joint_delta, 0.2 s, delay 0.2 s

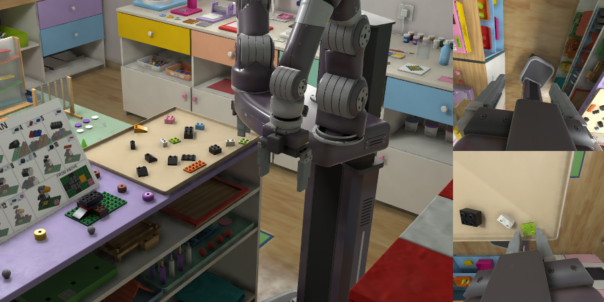R joints 120 35 49 96 -22 0 -37, -78 -433 810, 1 1 -100, -87 -50 -1, 30. L joints 21 5 5 135 0 34 -3, 300 280 1076, 0 0 -100, 30 -95 0, 94. Torso joints 772. Base. Camera 1082 1265 1777, -48 -75 -45, -85 53 1

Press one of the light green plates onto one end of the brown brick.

R502496530470500502498500 B500500500
